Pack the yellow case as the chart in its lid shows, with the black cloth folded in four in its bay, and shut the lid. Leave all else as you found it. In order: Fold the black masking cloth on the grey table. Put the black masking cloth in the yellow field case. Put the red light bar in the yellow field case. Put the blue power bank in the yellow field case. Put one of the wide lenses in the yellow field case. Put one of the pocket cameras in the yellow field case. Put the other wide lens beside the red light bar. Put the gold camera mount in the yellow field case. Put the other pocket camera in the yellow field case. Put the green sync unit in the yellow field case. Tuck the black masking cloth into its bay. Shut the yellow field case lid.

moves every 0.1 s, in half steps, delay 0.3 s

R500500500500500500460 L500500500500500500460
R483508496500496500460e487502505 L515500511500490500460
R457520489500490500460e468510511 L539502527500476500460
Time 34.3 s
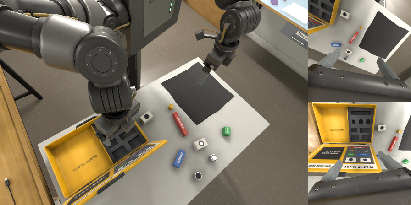C561 R484621290500600500564500577110e425535301 L561614345500600500564500577110e572522408

R430536483500484500460e447518517 L565506547500460500460
R407552479500480500460e430534520 L585510567500446500460
R397564479498476501471e428536525 L595516580500440500469
R397572481498476501500e433540525 L594524583500440500500
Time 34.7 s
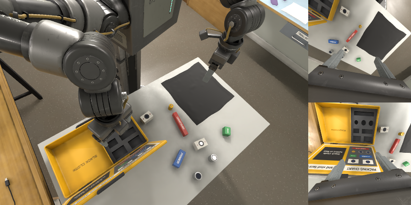C561 R478624288500600500560500580085e422536303 L567615348500600500554500584086e575522410

R400580487498476501500e439544525 L591534586500442500500
R406588493499476503500e450540520 L584542589500448500500
R416596500499478503500e464536512 L572550592502456499500
R423602507499480503500e474532506 L564560593502460499500e580544565
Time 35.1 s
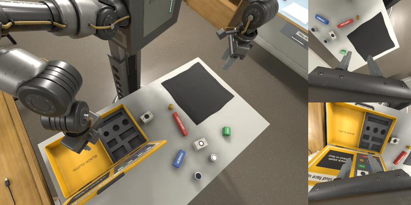C561 R456639284501600500545499589048e406544308 L587619365500600500513501599048e594522423

R441608520500478500500 L558570589500464500500e582558564
R464614528500474500500 L554578584500470500500e581572562
R502606538498470501500 L552586580502472499500e578586559
R548588550498466501500 L549594573502474499500e570596556
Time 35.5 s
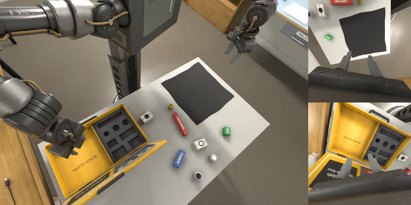C561 R439660284500600501530499595048e398552310 L602631385500600500480500598048e611528438

R585564554498466501500 L549600567500478500500e559598554
R606542554498468501500 L546604561500480500500e548600550
R613528555500472500500 L544606555500482500500e540604544
R609524557500474500500 L539608549499484498500e531602544
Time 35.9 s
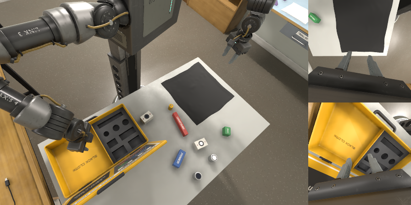C561 R443681293500600500507500600048e398566304 L613650402500600500460500592048e628546451

R595522554500476500500e581636465 L534596540499486498500e521588535
R575518547500482500500e587592469 L526578533500490500500e515576531
R560514542501486502500e588544466 L521562524500492500500e508564529
R558516548501488502500e597526463 L518564523499492498500
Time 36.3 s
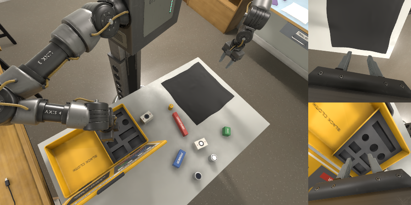C561 R467688306501600500485500599048e408596295 L622674413500600500448500585048e637568461

R571518562500486500500e629522461 L517574521499492498500
R582522579500484500500e666522463 L514584518500494500500
R587520588500482500500e696520479 L508580510500496500500
R590518589501484502500e710506497 L503562501
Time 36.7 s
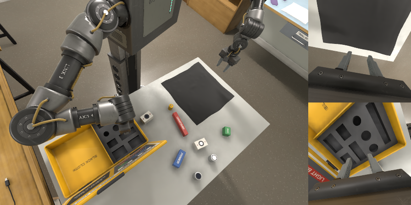C561 R481691316500600500475500597048e428609287 L627689419500600500443500582048e639583467

R592516588501484502500e715490519 L498532501
R597514584500484500500e711472542 L498508501
R598510577500486500500e689458557
R603506573500486500500e659464567
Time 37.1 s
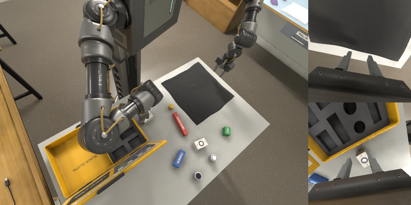C561 R500696334500600500463500593048e468613282 L628704421500600501440499580048e639594466

R610504568500486500500e626480570
R611502565502488499500e600486570
R612500563502488499500e595472574
R613500560500488500500e585474576
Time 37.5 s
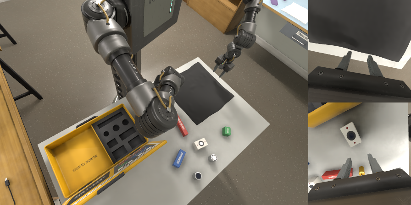C561 R522698351500600499453501588048e510606294 L628704421500600500440500580048e639595466

R612502558500488500500e570490577
R604508555502488499500
R572524538502492499500
R536538520499496498500
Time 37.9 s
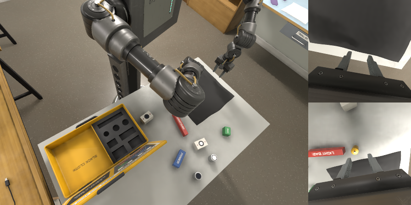C561 R547698364499600500445500584048e531602310 L628704421500600500441500580048e639595466

R512528504499498498500
hold
R499500498
R498500501
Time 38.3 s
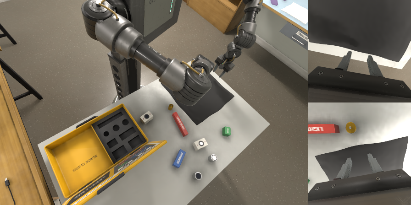C561 R561704371499600500441500580048e539605322 L628704421500600500441500580048e639595466

hold
hold
R497514497 L498514496
R493528494500502500500 L495528493500502500500
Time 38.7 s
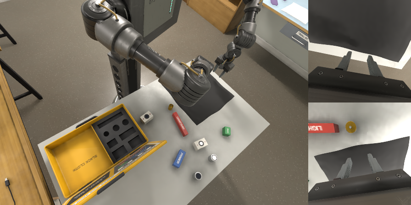C561 R561704371500600500441500580048e539606323 L628704421500600500441500580048e639595466

R493544492 L494542491
R493552492500502500500 L497552493500502500500
R494546496 L498548494
R497532499 L499534498
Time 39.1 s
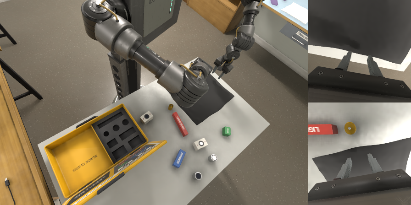C561 R560708370500600500441500581048e538608322 L627708420500600500441500581048e638597465

R498518501 L500518500
hold
R500500500
hold
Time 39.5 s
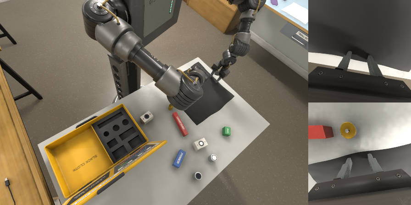C561 R559717369500600500442500581048e536615323 L627718419500600500442500581048e637604461

hold
R500502500 L500502500
R498504501
R498504501 L498504501
R500504500 L498506501
R500506500 L500506500
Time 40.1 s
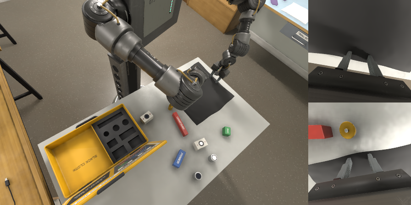C561 R559718369500600500442500581048e536616323 L627718419500600500442500581048e637605461

hold
hold
R500506500500500500490 L500506500500500500490
R500506500500500500490 L500506500500500500490
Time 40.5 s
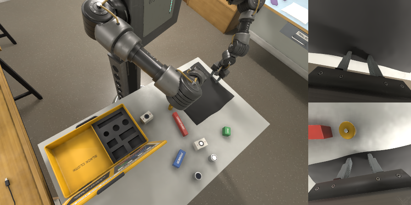C561 R559718369500600500442500581048e536616323 L627718419500600500442500581048e637605461

R500506500500500500490 L500506500500500500490
R499506498500500500490 L500506500500500500490
R499506498500500500490 L500506500500500500490
R499506498500500500490 L500506500501500502490
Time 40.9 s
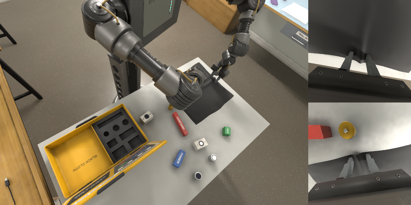C561 R559718370500600500442500581039e536616323 L627718419500600500442500581036e637605461

R499506498500500500490 L500506500501500502490
R499506498500500500490 L501506502500500500491
R502506499500502500490 L501506502500500500492
R502506499500502500490 L501506502500500500495
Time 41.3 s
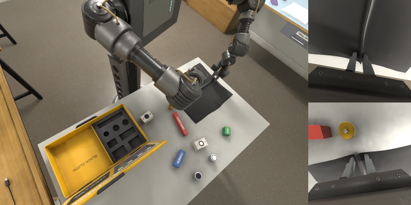C561 R559718370500600500442500581028e536616323 L627718419500600500442500581017e637605461

R500506500500500500491
R499506498500500500495
R499506498500500500495
R499506498500500500495
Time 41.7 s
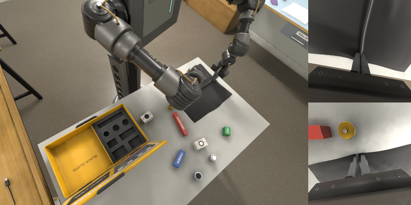C561 R559718370500600500442500582009e536616323 L627718419500600500442500581003e637605461

hold
hold
hold
hold
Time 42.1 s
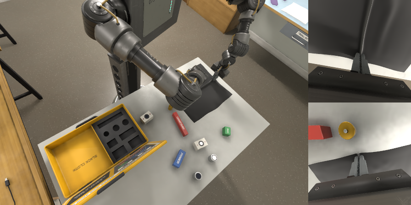C561 R559718369501600500442500582003e536616323 L627718419500600500442500581003e637605461

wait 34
R497482503 L498482505
R493454509 L495456509
R490426513 L492426512
R487408516e516438496 L489408515
R486402519e520426501 L485400517
R486402519e521410504 L486402519
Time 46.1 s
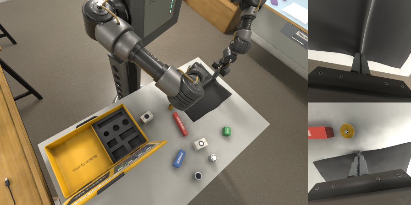C561 R558712371500600500442500582003e536614322 L626712420500600500442500581003e637602463

R488402518e520404511 L490402517
R489404515e515406509 L491404515501500502500
R492410507 L494410507
R500422496e493448492 L502422495
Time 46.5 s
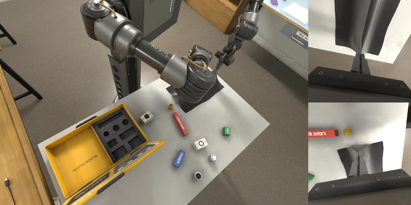C561 R555690375501600500442500582003e540598322 L623690424501600500442501581003e639588471

R520476470e484494476 L521474468
R536536446e480532467 L536534446
R548566433e482546471 L547566435
R548568433 L549570435
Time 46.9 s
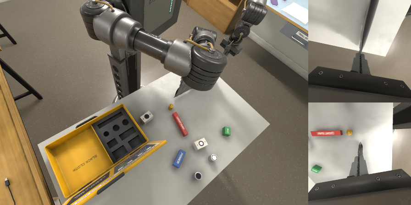C561 R555672375501600500442501581003e541581322 L623673424500600499442501581003e639575476

R543568437 L546568438
R541564440 L542562440
R542566438 L542564438
R545568436 L543566437
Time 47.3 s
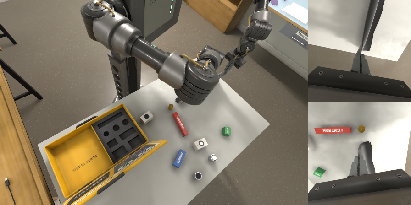C561 R565686361500600501442499582003e537589316 L633686410499600500442499581003e639582463

R545570436e499536507 L545568436
R545568436 L548568437
R545564436 L546568438
R542562440 L542564440
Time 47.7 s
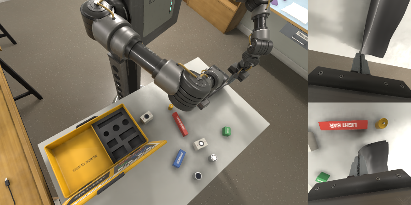C561 R574700349500600501442499582003e534598314 L642700397499600500442499581003e636593448

R539552447 L537552448
R532540457 L532540457
R518520475 L518520475
L507506491
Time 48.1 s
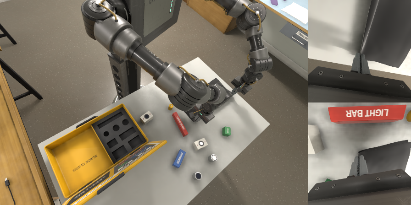C561 R583713335500600501442499582003e536607318 L652714384499600500442499581003e626606429

R500500500 L502500499
hold
hold
hold
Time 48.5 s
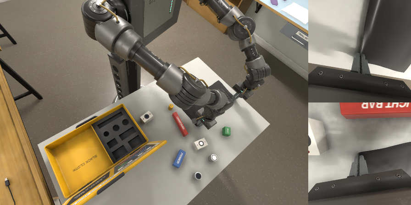C561 R586717331500600501442500582003e537611323 L655717379499600500442500581003e617615419

R500502500
R500502500
hold
hold
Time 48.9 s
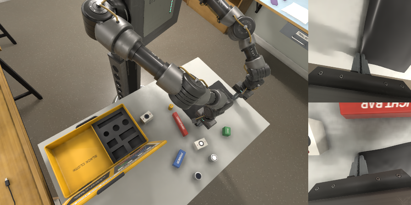C561 R587717331500600500442500582003e537611322 L655718379500600500442500581003e617615419

R500500500500500500521 L500500500500500500521
hold
hold
R500500500
hold
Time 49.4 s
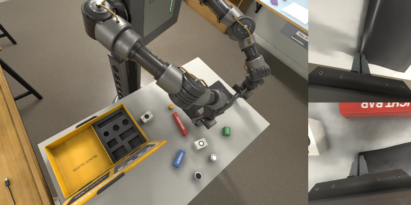C561 R587718331500600500442500582003e537611323 L655718379500600500442500581003e617615419

L500500500
R503498497 L502496499
R513494480 L504476494
R526484463 L506450489500498500500
R522446465 L494424490500488500500
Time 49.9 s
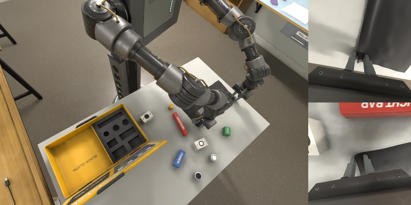C561 R587718331500600500442500582024e537612323 L655718380500600500442500581024e617615419

R508410477e499430466 L475412493500476500500
R465406488e471416430 L457436494500460500500
R420422496 L441474494500446500500
R392446494 L435498490501438502500
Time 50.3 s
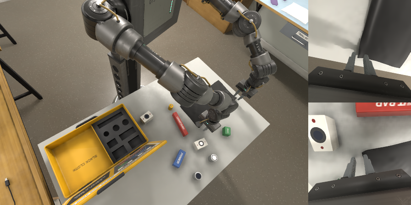C561 R591712325500600500442500582024e539609323 L655708378500600500439500579024e621607421

R380468492 L436506487501438502500
R373476495 L435510490500438500500
R374476499e415476435 L438508491500438500500
R374476499e417476445 L439508493501440502500
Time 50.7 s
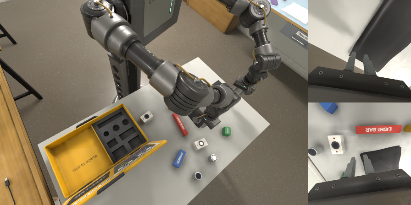C561 R577695323501600500442501582024e528593306 L644700376500600500414500552024e626601427

R374476497e415478450 L438506491500438500500
R377478496 L437508489500438500500
R382480496 L435510490500438500500
R409484498 L440508490500440500500
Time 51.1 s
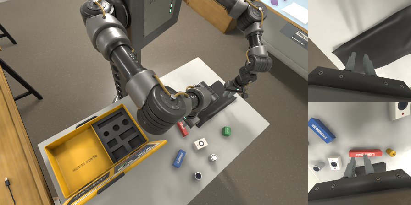C561 R550690322501600500442501582024e508588291 L631701374500600500400500507024e626605428

R437490500 L445506492500444500500e488512487
R468496500 L459504495500458500500e492496486
L472504496501472502500e495492487
L487504499501486502500e497498493
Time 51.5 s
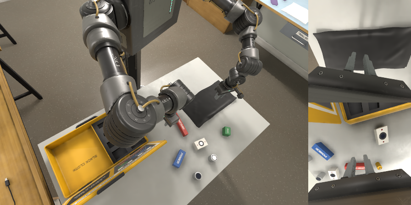C561 R526685321501600500442501582024e491585283 L617703372500600500407500462024e624611427

Le499500498
R500498500 L500500500
L500498500
hold
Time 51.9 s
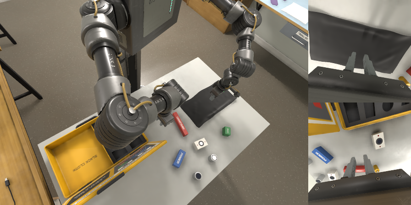C561 R522685321501600500442500582024e487585282 L610704371500600500419500442024e622611425

hold
L500500500500500500540
L500500500500500500540
L500500500500500500540
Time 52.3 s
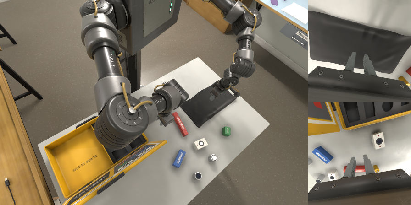C561 R522684321501600500442500582024e487584282 L610704371500600500419500442024e622611424

L500500500500500500538
hold
hold
L498502501
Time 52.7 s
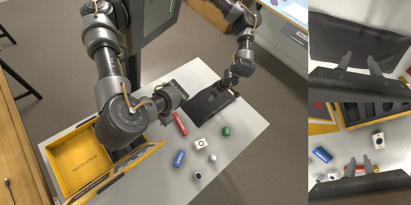C561 R522684321501600500442500582024e487584282 L610704371500600500419500442049e622611424

L499514503
L499530503
L499546503500502500500
L502554504
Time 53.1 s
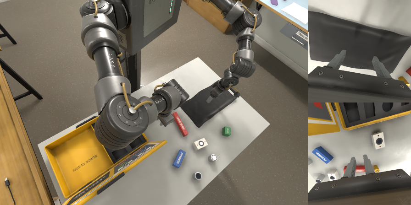C561 R522684321501600500442500582024e487584282 L610704371500600500419500442080e622611424

L501550502
L500536500
L498518501
L498506501
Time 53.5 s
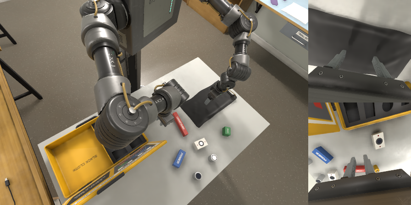C561 R522684321501600500442500582024e487584282 L610713371500600500418500443080e620616424

hold
L501502502
hold
hold
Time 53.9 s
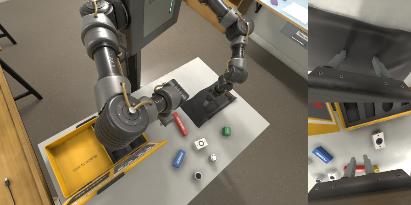C561 R522684321501600500442500582024e487584282 L610718371500600500418500443080e618619423

L501504502
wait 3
L501506502
hold
hold
L501506502500500500490
L501506502500500500490
L499506503500500500490
L499506503500500500490
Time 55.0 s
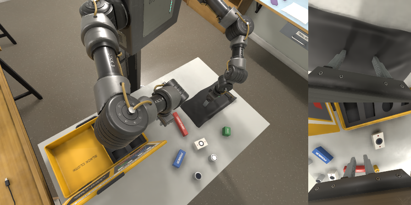C561 R522684321501600500442500582024e487584282 L610718371500600500418500443080e618619423

L499506503500500500490
L501506502500500500490
L501506502501500502490
L501506502501500502490
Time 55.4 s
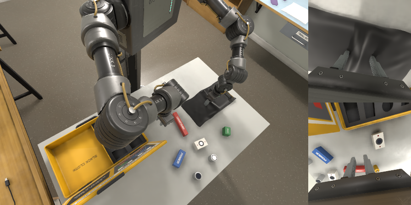C561 R522684321501600500442500582024e487584282 L610718371500600500418500443061e619619424

L498506501500500500490
L498506501500500500490
L498506501500500500490
L499506503500500500490
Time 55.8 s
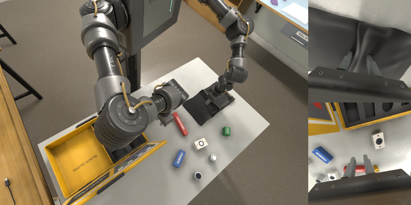C561 R522684321501600500442500582024e487584282 L610718371500600500418500443041e619619424

L499506503500500500490
L501506502501500502490
L501506502501500502490
L501506502500500500492
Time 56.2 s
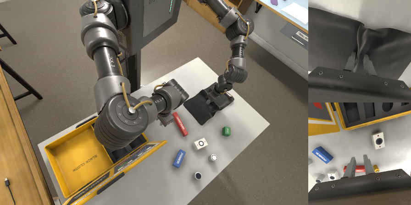C561 R522684321501600500442500582024e487584282 L610718371500600499418500443022e619619424

L501506502502500499493
hold
L498506501500500500500
hold
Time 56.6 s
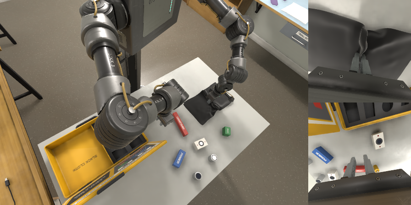C561 R522684321501600500442500582024e487584282 L610718371500600499418500443005e619619424

hold
hold
hold
hold
hold
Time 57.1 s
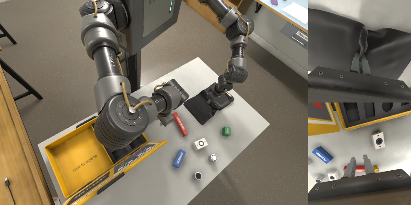C561 R522684321501600500442500582024e487584282 L610718371500600500418500443005e619619424

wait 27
R484500492 L497482503
R462500481 L496456506
R435500468 L497422508500500500495
R414500459 L494396513e532430515
R401500454 L493380514e532392504
R401500452e363514497 L493380516e526376505
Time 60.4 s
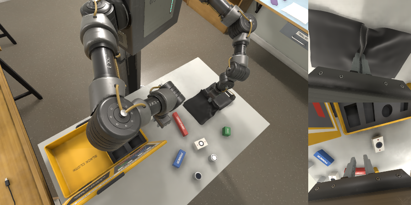C561 R517684319500600500442500582024e483584280 L610712372500600500418500443004e620617425

R405500452 L495380519e519378510
R411500456 L496388532e515384520
R433500469 L498422564e521420546
R458500481 L503456587
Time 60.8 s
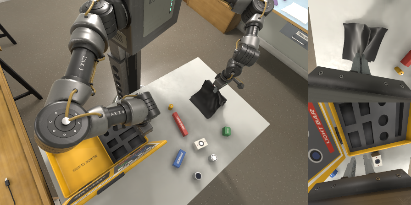C561 R496684308501600500442500582024e456586278 L609687375501600499418500443003e627597427

R482500492 L524482570
L543482532
L534458484e492448497
L512428454e481428473
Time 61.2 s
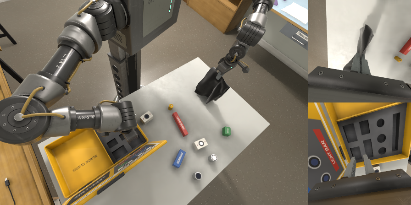C561 R484685302501600501442500581024e434587282 L608673386501600499418500443003e632579437

L472410468e475418476
R496500500 L438406501e475412493
L423410527e478418505
L419418539e480432510
